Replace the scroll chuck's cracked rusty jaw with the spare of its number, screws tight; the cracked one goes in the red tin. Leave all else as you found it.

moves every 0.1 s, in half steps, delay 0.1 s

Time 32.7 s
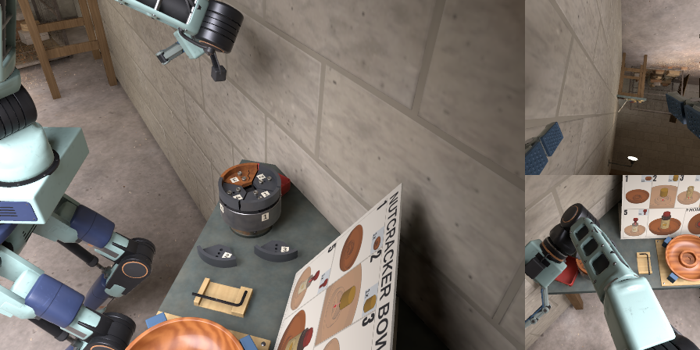C539 R461592488468539587419537454138e403529424

hold
B500499500
B500495499
B500490497
B500486496
B501482495
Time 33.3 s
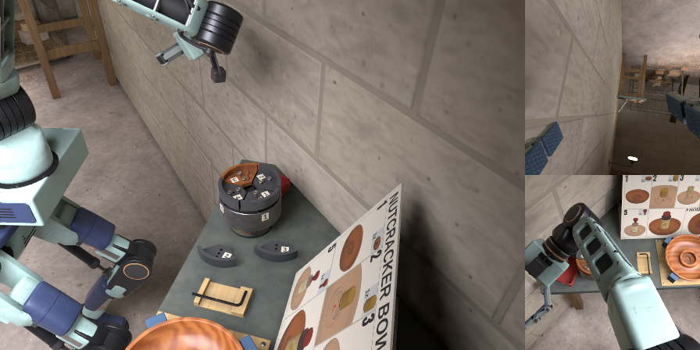C539 R461592484469539587419537454138e402529420

B501477494
B500474493
B500471492
B500468491
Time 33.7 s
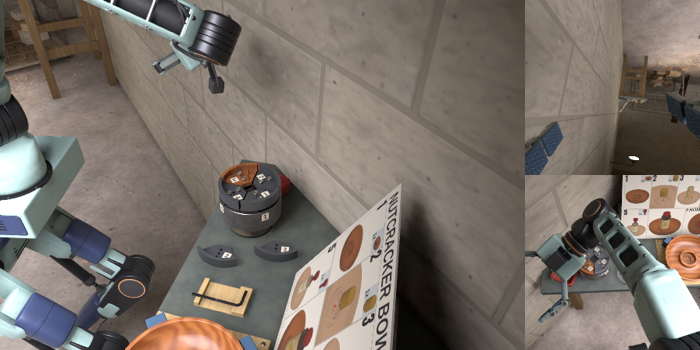C539 R462592472470539587418537456138e401529408

B501465491
B501465491
B501463490
B500463490
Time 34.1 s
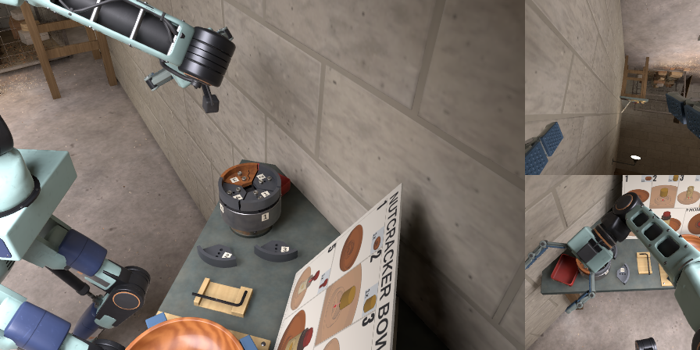C539 R462592454473539588417537458138e400529391

B500463490
B500464490
B501466491
B501468492
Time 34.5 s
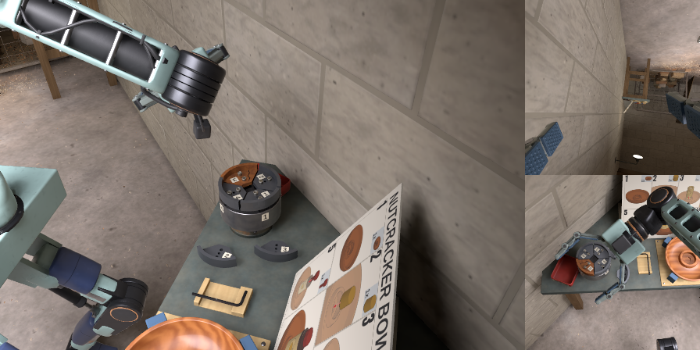C539 R461592434475539589416537461138e397529374

B500471492
B500474492
B500477493
B501480495
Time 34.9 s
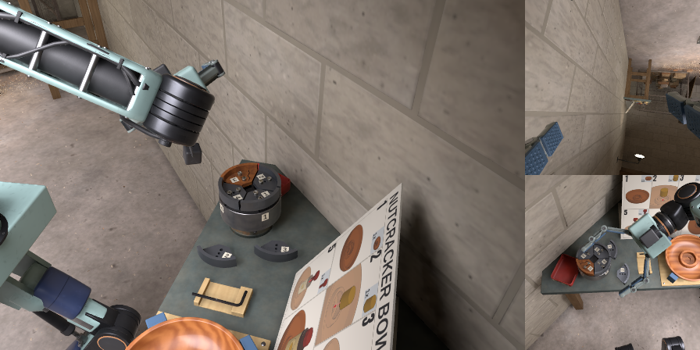C539 R460592421477539589415537463138e396529364

B501485496
B500490497
B500494499
hold
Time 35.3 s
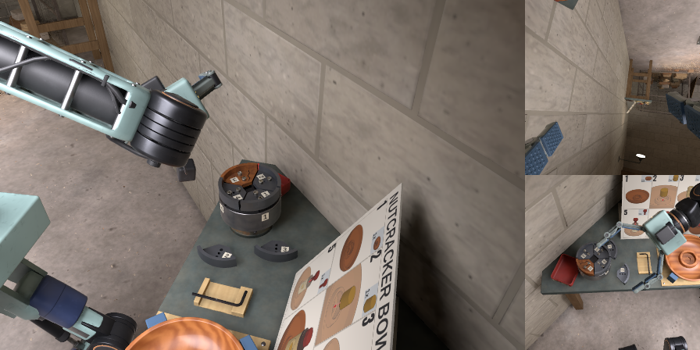C539 R460592413479539590414537464138e394529356

hold
hold
hold
hold
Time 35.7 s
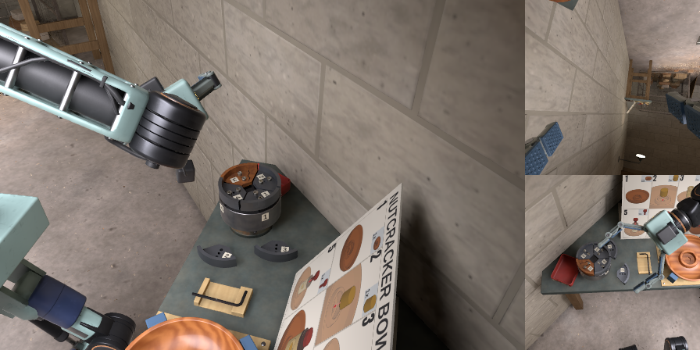C539 R460592412479539590414537464138e394529356

E507500
E529499
E562498
E592497
E608496
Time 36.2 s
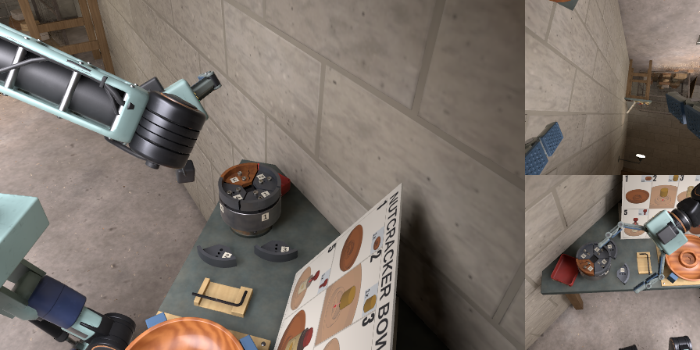C539 R460592412479539590414537464138e394529356

E604496
E581497
hold
hold
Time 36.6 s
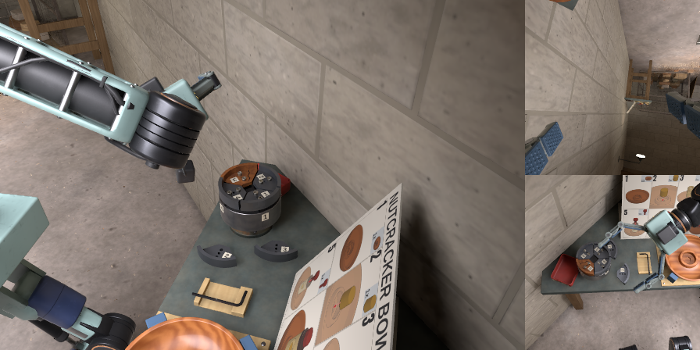C539 R460592412479539590414537464138e394529356

hold
hold
hold
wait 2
R515530472490486500460
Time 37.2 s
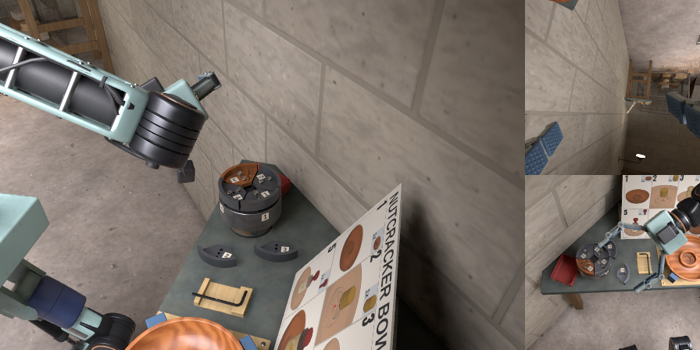C539 R460592412479539590414537464138e394529356

R529562442480474500460
R539576430476470500460
R534572433474470497460
R534574437474470497460
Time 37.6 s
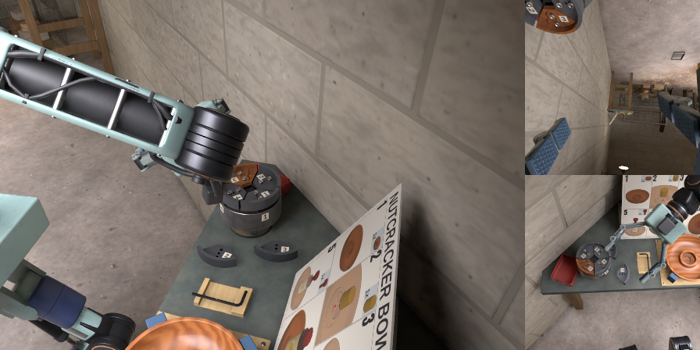C539 R466604400463551578423530443107e411541350

R534576437476470498460
R532578437476470498460
R531580439476472496460
R531582441479474494467
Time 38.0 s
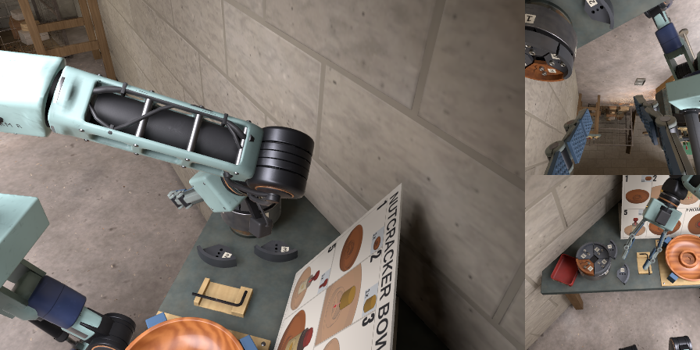C539 R472619388450562560437520425057e423551349

R529582440479474494500
R529584442479474492500
R530584444479474492500
R531584443479472492500
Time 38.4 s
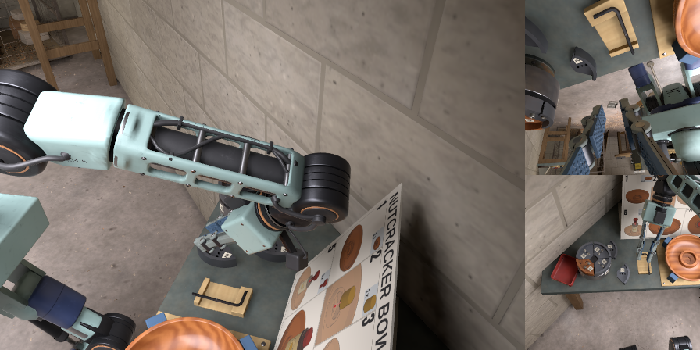C539 R480639374442573536456509411024e436567353

R528578446479474492500
R516548466487484494500
R506514489
hold
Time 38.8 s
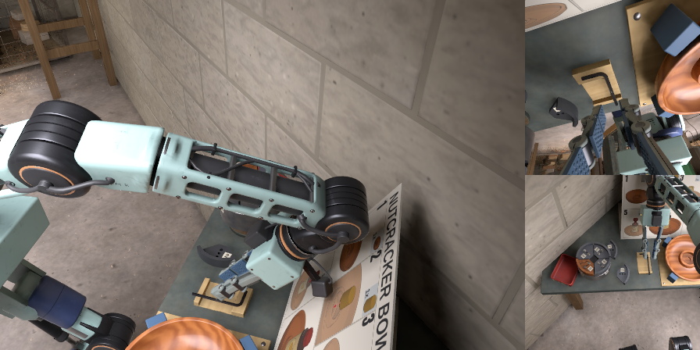C539 R484652365441578520469500405024e441575356

hold
R489516502498500500492
R481532507
R479534506500498500500
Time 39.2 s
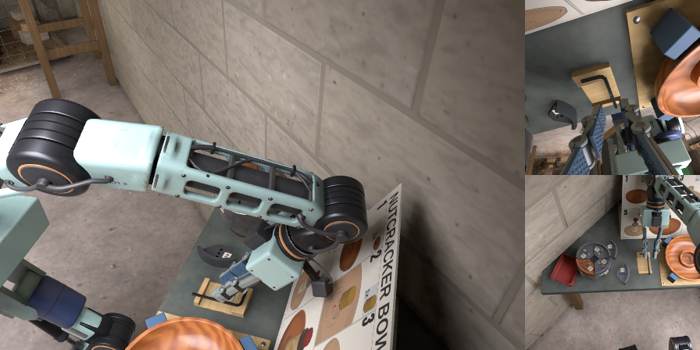C539 R483655365441579518469499405017e440573356

R481532505
R487528504
R496522501
R500514500
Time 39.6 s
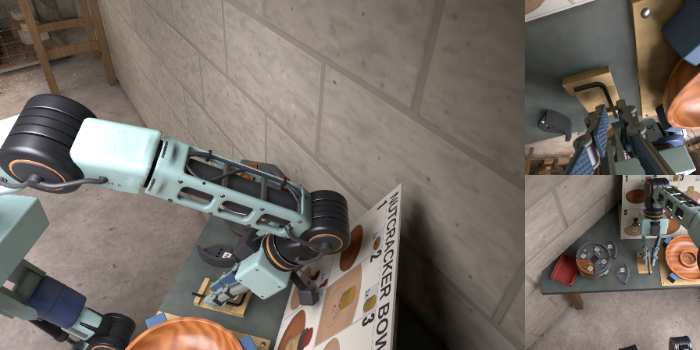C539 R479661366441579518470500405016e439572355

R500504500
hold
R500498500500500498484
hold
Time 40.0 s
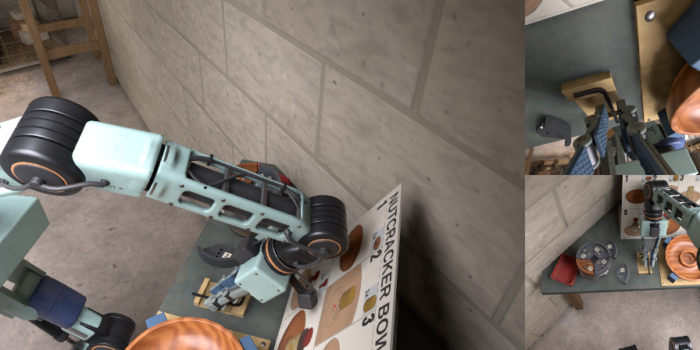C539 R479662366441579518470500405016e439572355

R500500500500500500500
hold
hold
hold
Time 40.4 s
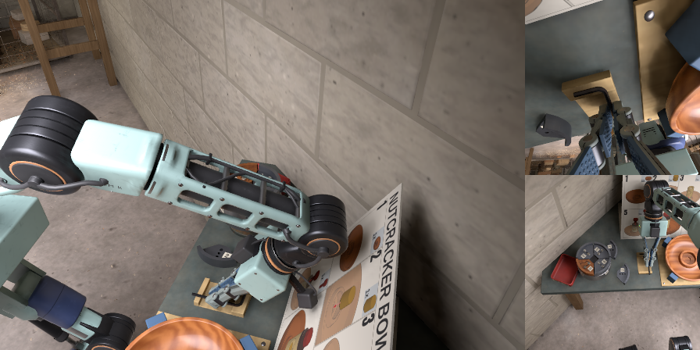C539 R479662366441579518470500405004e439572355

hold
hold
R500466500
R501432504499500494500e478456500
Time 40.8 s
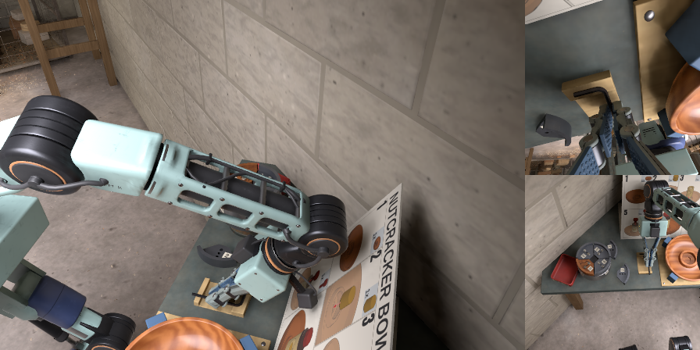C539 R479660366441579518470500405004e439571355

R501422516494498479500e452416506
R503434529490498464500
R505442538486496453500
R507446540486496445500
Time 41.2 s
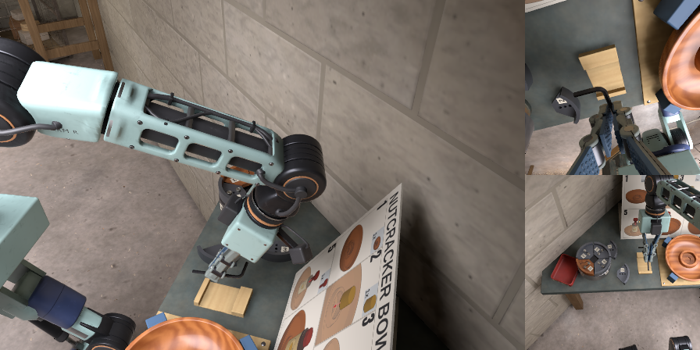C539 R480646371458590513472500404004e429556357

R507448542484496442500
R506448544484496442500
R508448546486494443500
R508450546488494443500
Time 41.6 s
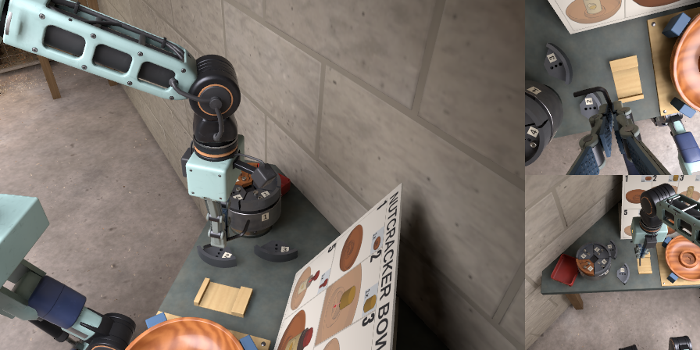C539 R482634381506600499476500403004e398528370

R509456552490490445500
R509462563491486448500
R511470573493482450500
R511478577496478455500
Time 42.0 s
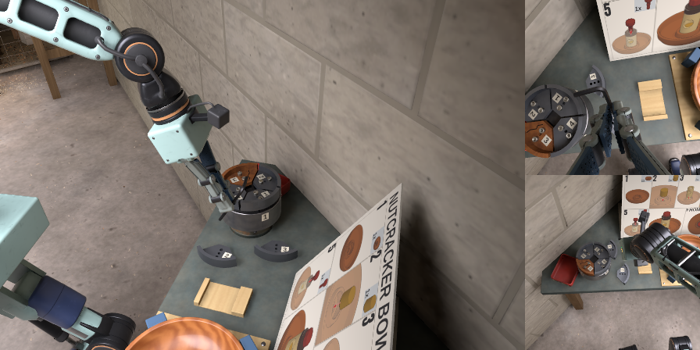C539 R484626392541591494484501401004e381522378

R508488568498478465500
R506494558501480474500
R505498552502482480500
R506498548501482482500
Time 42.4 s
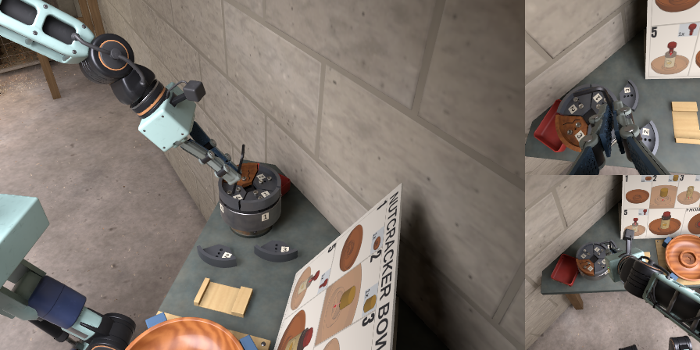C539 R485623407563578501500502400004e372520382

R506498544499484482500
R503500537501486484500
R503500537501488486500
R504500535501488486500
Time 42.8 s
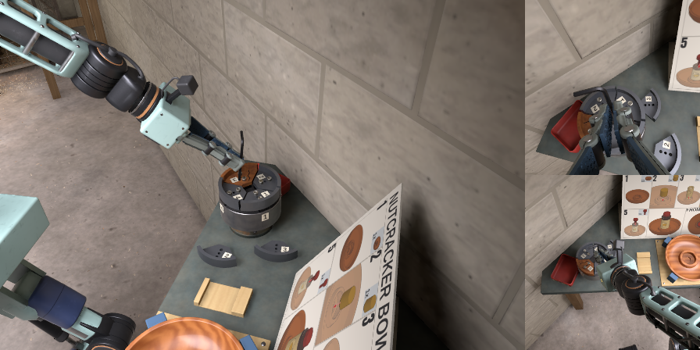C539 R486623417572569510513501401004e373520383

R504500535501488486500
R504498533501488486500
R502506523499492492500
R500514510501496496500
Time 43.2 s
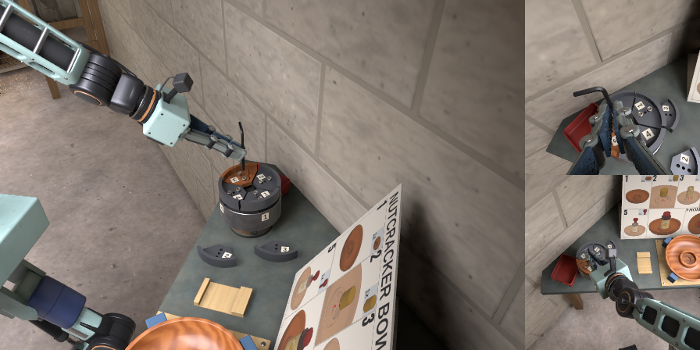C539 R487624424577562516521499402004e376521383

R501514504
R502512500
R500508500
R500506500
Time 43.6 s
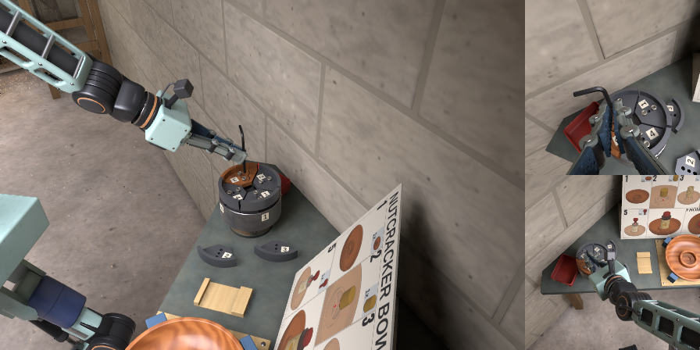C539 R487627424577561517522499402004e379521383

hold
hold
hold
R496504501e505500493
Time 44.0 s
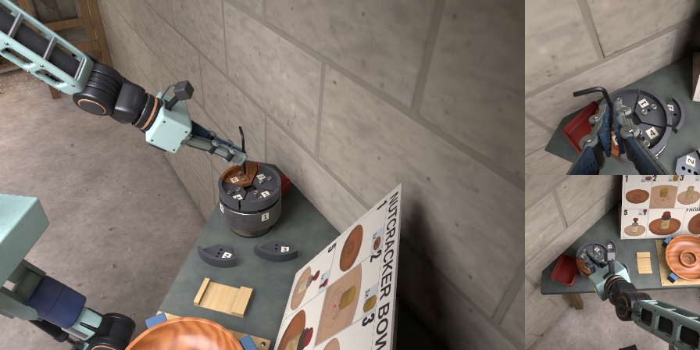C539 R487627424577561517522499402004e379521383

R491508503
R494510499
R498510502
R500510502
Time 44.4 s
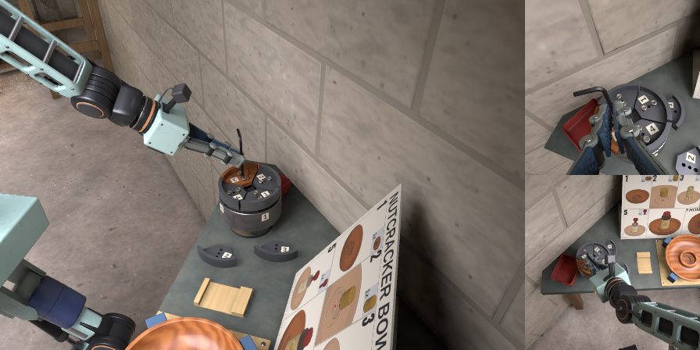C539 R486629424577561517522499402004e381522381

R500508502
R502504500
R504502499
R504502499
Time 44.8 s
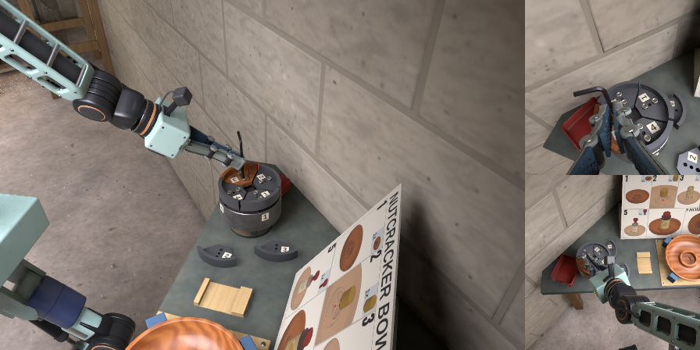C539 R486630425577561517522499402004e382522381

R504502501
R502504500
hold
R500506500
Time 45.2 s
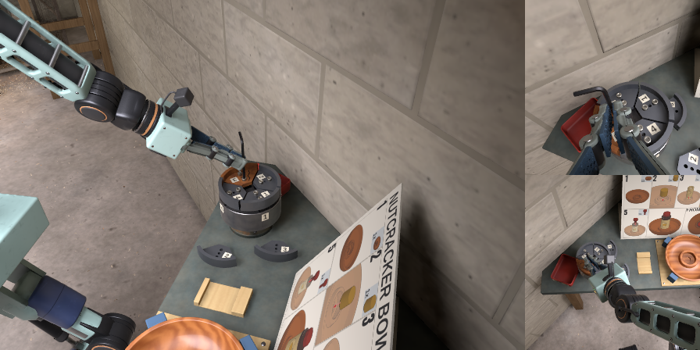C539 R486631425577561517522499402004e383522381

R500508500
hold
hold
R500502500500500500522
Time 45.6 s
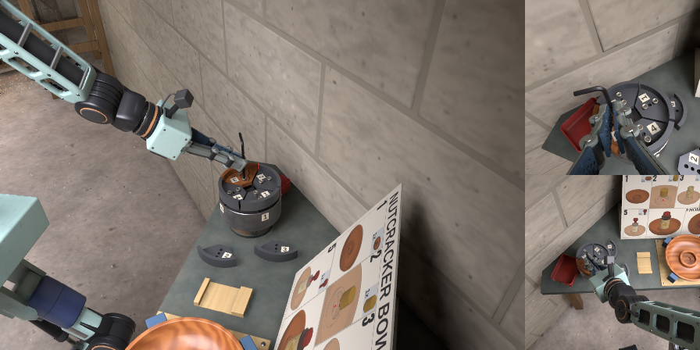C539 R486631425577561517522499402004e384522381

hold
hold
hold
hold
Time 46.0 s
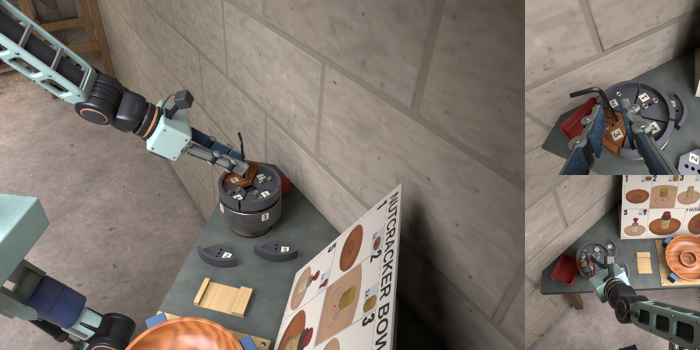C539 R486632425577561517522499402028e384522381

hold
hold
Re503500492
R500502500e509502483
R500502498e512504478
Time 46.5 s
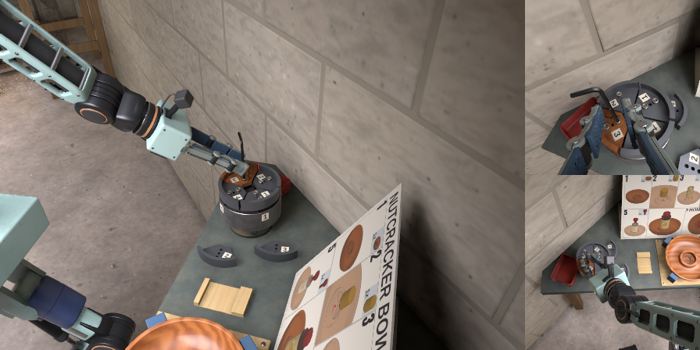C539 R486632425577561517522499402028e385523379

Re512504476
Re515504472
Re518506469
Re521510463
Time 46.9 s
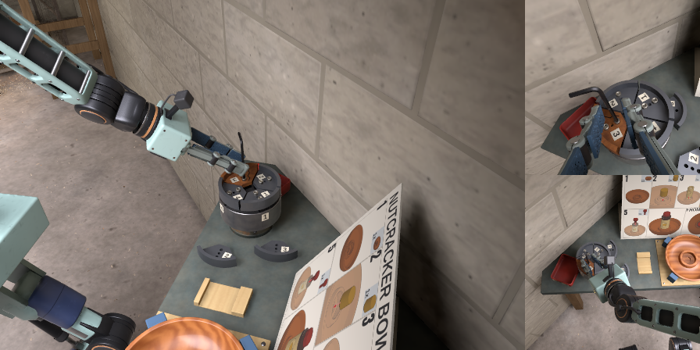C539 R486632425577561517522499402028e388524373

Re522512459
Re524516456
Re529518450
Re532524447
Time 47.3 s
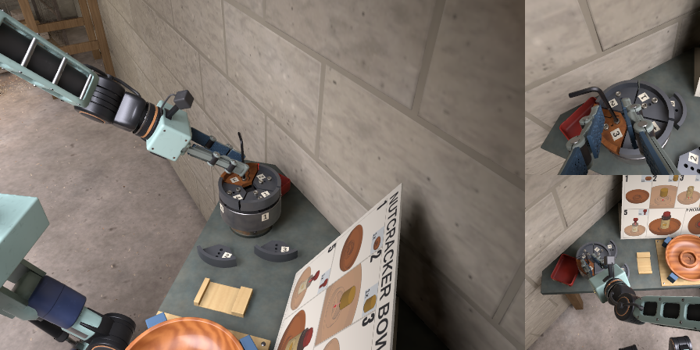C539 R486632425577561517522499402028e393527364

R500502500500500502500e537530442
R498500498499500504500e530528446
R489494494498500514500e486498485
R475488493493500525500e440466530
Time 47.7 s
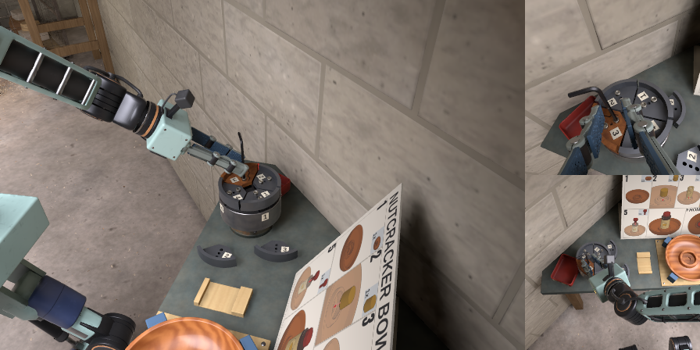C539 R486631424574565516521499402028e397530355

R470482497493502529500
R474480497497504530500
R480478496499512528500e493500493
R491472496502530525500
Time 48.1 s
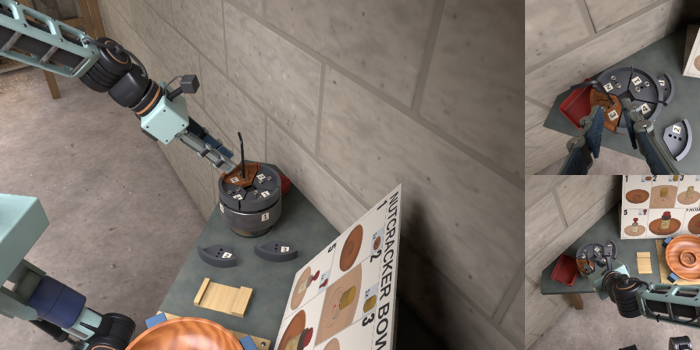C539 R480627423559580511517501401028e388526359

R502470502502548521500
R508468503503558517500
R510466502503560515500e540508538
R510464500504560513500e549516531
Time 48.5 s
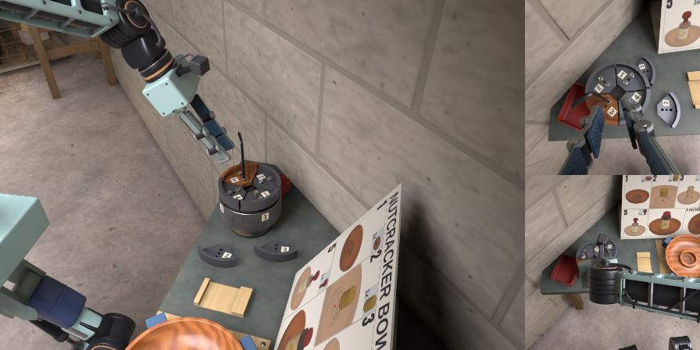C539 R481621423549587494482503402028e392526364

R512468500504560513500e556520530
R512470502506560513500e557524533
R512472502508560514500e557528531
R513480506510558514500
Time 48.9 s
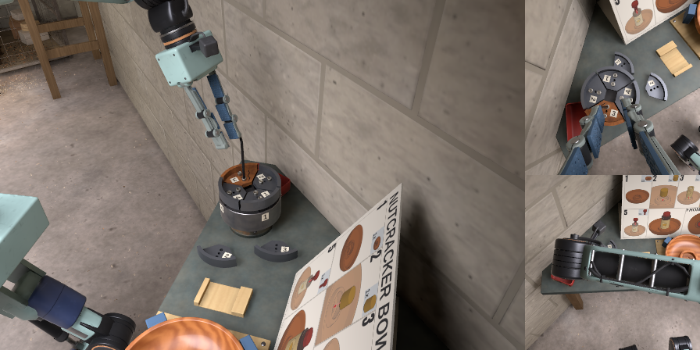C539 R483613423533592478440503420028e404531371

R514488511514558515500
R516496515520556514500
R517502517522554512500
R519504518524554512500e542534503
